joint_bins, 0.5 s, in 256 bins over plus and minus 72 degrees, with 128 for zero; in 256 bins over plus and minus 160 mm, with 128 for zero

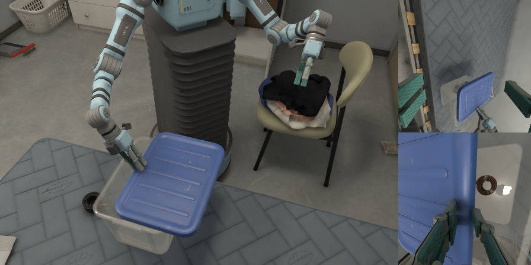R joints 24 41 58 63 -76 21, 455 -428 300, 36 32 -87, -61 -62 -48, 25. L joints 40 21 93 53 -98 62, 538 199 509, 46 -53 -71, 53 -48 70, 120. Torso joints 283. Camera 1195 -552 1216, -62 31 -72, 45 89 0

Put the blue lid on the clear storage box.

110 146 120 156 135 107 0 128 128 128 128 128 128 255 128
